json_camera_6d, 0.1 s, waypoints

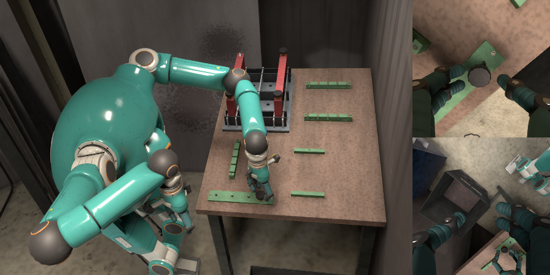R -64 228 1235, 14 71 69, -52 -54 66, 39, tips 0 -29 146, 12 27 147, -12 27 147. L 183 182 1536, 15 71 69, 49 56 -67, 42, tips 0 30 145, 12 -29 146, -12 -30 146. Base. Camera 1267, -14 -71 -69
{"right": {"position": [-0.064, 0.228, 1.235], "rotation": [-0.839, 0.458, -0.293, -0.524, -0.538, 0.661], "gripper": 0.039, "thumb": [0.000, -0.029, 0.146], "index": [0.012, 0.027, 0.147], "middle": [-0.012, 0.027, 0.147]}, "left": {"position": [0.183, 0.182, 1.536], "rotation": [0.860, -0.437, 0.264, 0.490, 0.557, -0.671], "gripper": 0.042, "thumb": [0.000, 0.030, 0.145], "index": [0.012, -0.029, 0.146], "middle": [-0.012, -0.030, 0.146]}, "base": [0.000, 0.000, 0.000]}

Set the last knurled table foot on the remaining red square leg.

{"right": {"position": [-0.064, 0.228, 1.236], "rotation": [-0.839, 0.458, -0.293, -0.524, -0.537, 0.661], "gripper": 0.039, "thumb": [0.000, -0.029, 0.146], "index": [0.012, 0.028, 0.147], "middle": [-0.012, 0.028, 0.147]}, "left": {"position": [0.183, 0.186, 1.540], "rotation": [0.869, -0.424, 0.255, 0.474, 0.565, -0.675], "gripper": 0.042, "thumb": [0.000, 0.030, 0.145], "index": [0.012, -0.030, 0.146], "middle": [-0.012, -0.030, 0.146]}, "base": [0.001, -0.001, 0.001]}
